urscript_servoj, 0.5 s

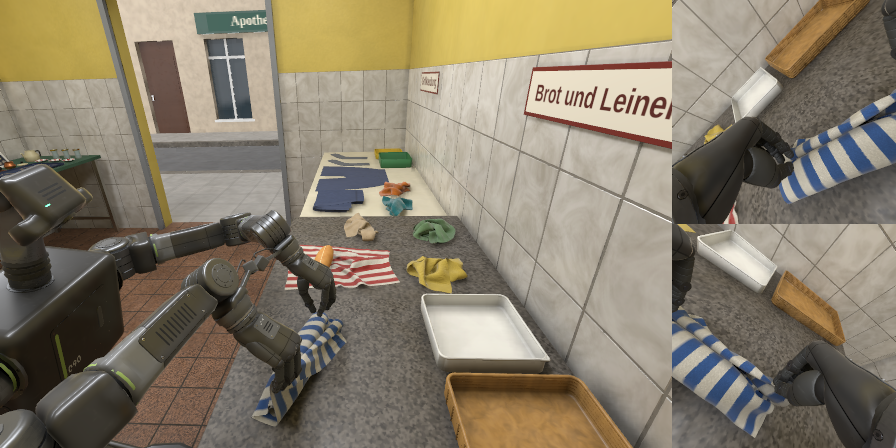R joints 122 31 -95 106 -108 91 -90, 538 -99 100, 0 0 -100, 97 -26 0, 0, tips 15 42 125, 22 50 126, 3 49 125, -13 47 122, -28 49 110. L joints 100 32 -69 95 65 -85 45, 594 95 92, 0 1 -100, -97 26 1, 3, tips 14 -38 124, 22 -56 127, 3 -56 126, -13 -57 122, -29 -58 110. Torso joints 170. Base. Camera 635 -550 604, 2 91 -41, 100 -3 -3
servoj([2.1278, 0.5367, -1.6523, 1.8579, -1.8798, 1.5855, -1.5784]) # right
rq_move(255) # right
set_thumb([0.015, 0.042, 0.125]) # right
set_index([0.022, 0.050, 0.126]) # right
set_middle([0.003, 0.049, 0.125]) # right
set_ring([-0.013, 0.047, 0.122]) # right
set_little([-0.028, 0.049, 0.110]) # right
servoj([1.7435, 0.5551, -1.2102, 1.6576, 1.1260, -1.4779, 0.7768]) # left
rq_move(247) # left
set_thumb([0.014, -0.038, 0.124]) # left
set_index([0.022, -0.056, 0.127]) # left
set_middle([0.003, -0.056, 0.126]) # left
set_ring([-0.013, -0.057, 0.122]) # left
set_little([-0.029, -0.058, 0.110]) # left
set_torso([0.170])
set_base([0.000, 0.000, 0.0000])

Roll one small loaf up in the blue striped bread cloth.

set_thumb([0.020, 0.079, 0.105]) # right
set_index([0.018, 0.030, 0.116]) # right
set_middle([0.005, 0.038, 0.119]) # right
set_ring([-0.013, 0.046, 0.122]) # right
servoj([1.7439, 0.4898, -1.2058, 1.4652, 1.1163, -1.4148, 0.6604]) # left
rq_move(94) # left
set_thumb([0.014, -0.008, 0.124]) # left
set_index([0.022, -0.085, 0.125]) # left
set_middle([0.004, -0.085, 0.126]) # left
set_ring([-0.012, -0.084, 0.121]) # left
set_little([-0.028, -0.087, 0.109]) # left
set_base([0.000, 0.000, -0.0001])
